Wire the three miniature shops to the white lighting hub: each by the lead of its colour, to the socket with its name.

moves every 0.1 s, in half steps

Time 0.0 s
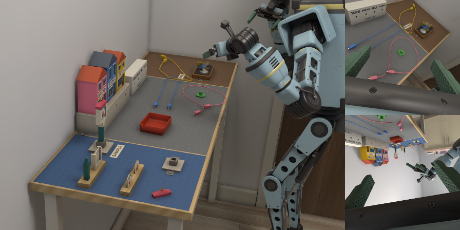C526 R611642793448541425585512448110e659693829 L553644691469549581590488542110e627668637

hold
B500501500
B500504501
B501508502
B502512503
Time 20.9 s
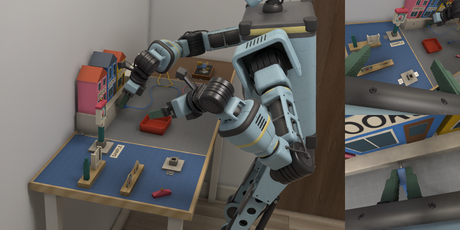C526 R462701676457590510522500598013e530651734 L504644557444549567572488569110e591668529

R472498505502500504500
R468498507500500506500
R466496507501500508500
R465496510
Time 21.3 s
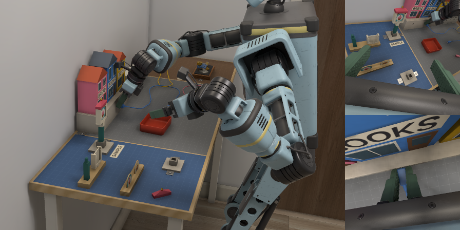C526 R460701676457590510521499598013e530650732 L505644558444549567572488569110e592668529

R467496509
R478498505500502506500
R490498502500502504500
R492498501
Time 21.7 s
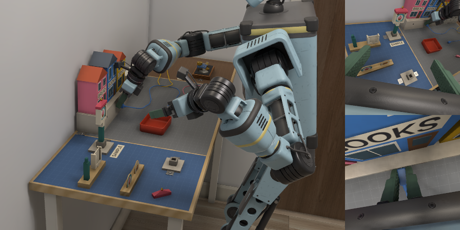C526 R460701676458590510521499598013e530650732 L504644558444549567572488569110e591668529

hold
R490498502500500504500
hold
R492498501499500503514
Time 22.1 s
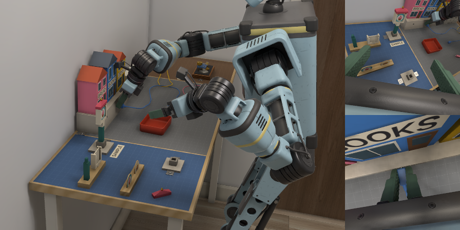C526 R460701676457590510522499598013e530651732 L504644557444549567572488569110e591668529

hold
R492498501
hold
R490496491
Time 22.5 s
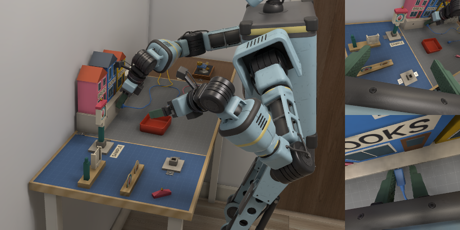C526 R461701677458590510522499598026e530651733 L504644558444549567572488569110e591668529

R496480491
R502462490498498505500e496478510
R518446497499490503500
R531440502500480500500
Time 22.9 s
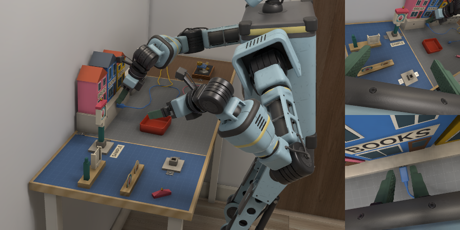C526 R462694676456589508519500598027e529647736 L504644557444549567572488569110e591668529

R533442506500472500500
R531448507500466500500
R530458509500464500500
R532460510500464500500
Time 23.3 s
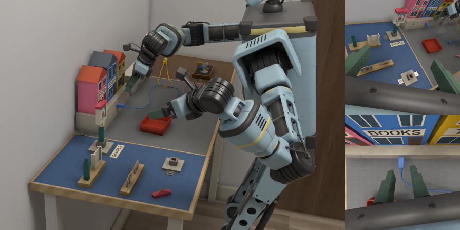C526 R469683678455589498495500600027e531643746 L504644557444549567572488569110e591668529

R535464516502466499500
R535466518501466497500
R539472521499464498500e518484555
R542476524500464500500
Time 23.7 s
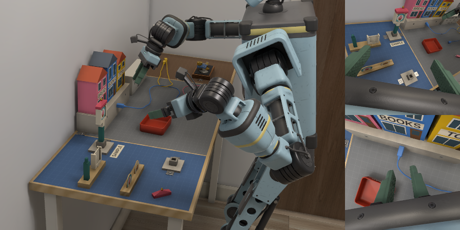C526 R476676681457590488472500596027e534640757 L504644557444549567572488569110e591668529

R542482528500464500500
R542486528500466500500
R543494530502466499500
R543500532500464500500
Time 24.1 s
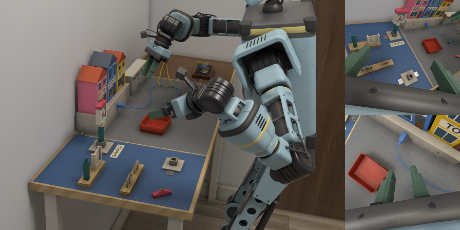C526 R486673688462589476445499583027e540639769 L504644557444549567572488569110e591668529

R542506533499464498500
R542512533501466497500
R542516533502466499500
R539522532500466500500
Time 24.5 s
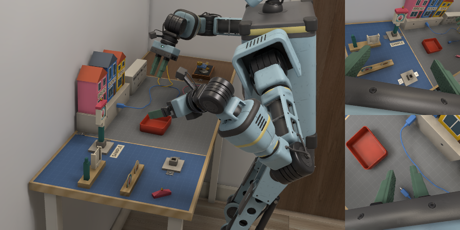C526 R496675695471590467425499566027e549641779 L504644558444549567572488569110e591668529

R536528530500464500500
R533532528500464500500
R530538526502464499500
R529542523502464499500
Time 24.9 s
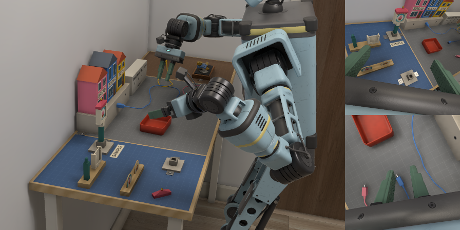C526 R502681700479590461411500546027e557645786 L504644558444549567572488569110e591668529

R526546522500466500500
R523548519500468500500
R522556517502470499500e519514509
R519560514502478499500e516514507
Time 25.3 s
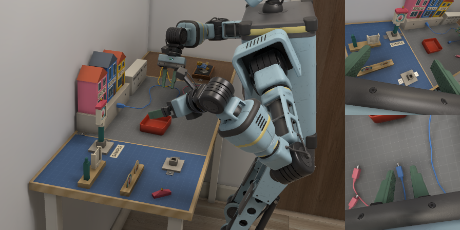C526 R509692705492590457402500520027e562648789 L504644558444549567572488569110e591668529

R511550511501488502500
R507536506
R503518503
hold
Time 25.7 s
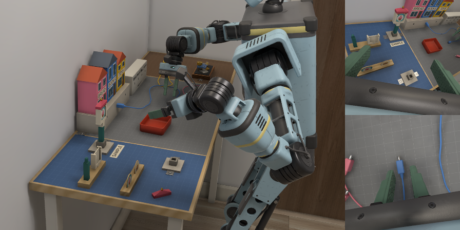C526 R510701706493590456401499514027e564651789 L504644558444549567572488569110e591668529

hold
hold
R501512491501502497500
R504524483501504497500
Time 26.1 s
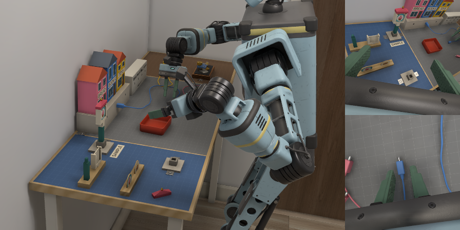C526 R510701706493590457401500515027e564652789 L504644558444549567572488569110e591668529

R505530481500504500500
R504528483500504500500
R504526488500504500500
R502524495
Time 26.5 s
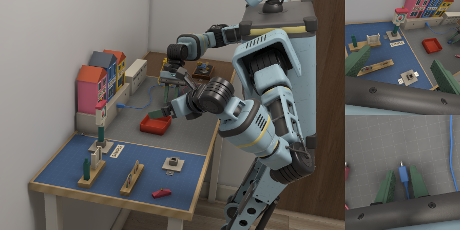C526 R511708702492590457402500518027e563655787 L504644557444549567572488569110e591668529

R499522498
R500518500
R500510500
hold
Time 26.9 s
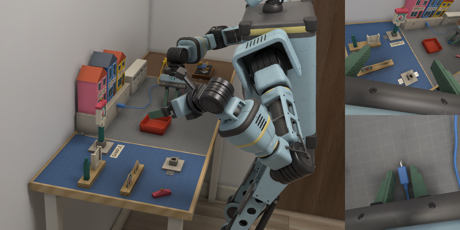C526 R511711702492590457402500518027e564657786 L504644557444549567572488569110e591668529

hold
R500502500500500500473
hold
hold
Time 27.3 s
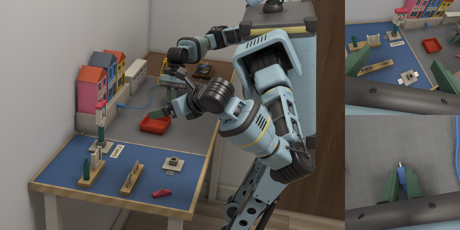C526 R512711702492590457402500518013e564657786 L504644557444549567572488569110e591668529

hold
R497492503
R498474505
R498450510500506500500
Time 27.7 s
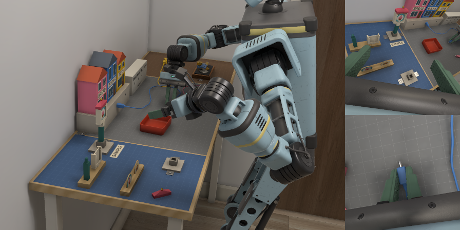C526 R511707703492590457402500519014e564656787 L504644558444549567572488569110e591668529

R496430517500512500500
R495424524498520501500
R494426528497530499500
R493434535497534499500e521462526
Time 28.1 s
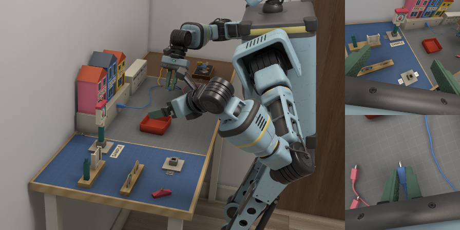C526 R510692708484590459407500536013e566649791 L504644557444549567572488569110e591668529

R493440540498534501500
R492444542496534502500
R491450547496536502500
R492454553498536501500
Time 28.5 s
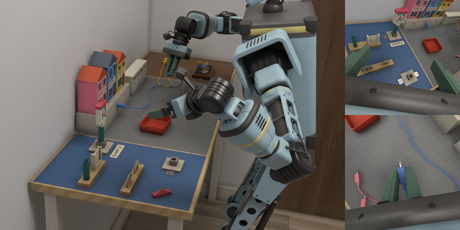C526 R508680718473589463420500560013e572643797 L504644557444549567572488569110e591668529

R489458558498534501500
R489464563498534501500
R491472567499536503500
R490480569499536503500
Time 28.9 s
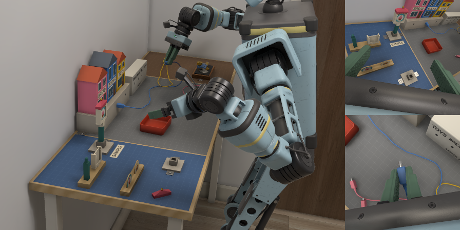C526 R506673732463588471438500579013e580638801 L504644557444549567572488569110e591668529

R489486572499534503500
R487494573501534502500
R487500573501536502500
R487508573498536501500
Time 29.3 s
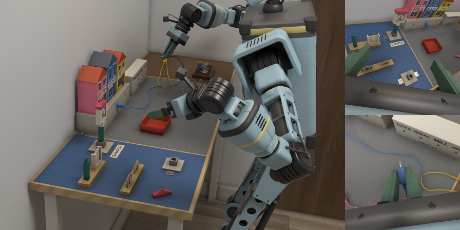C526 R503672748455587481461500592013e588636804 L504644557444549567572488569110e591668529

R484518571499536503500
R483526568501534502500
R483532563501534502500e515498505
R483538559499536503500
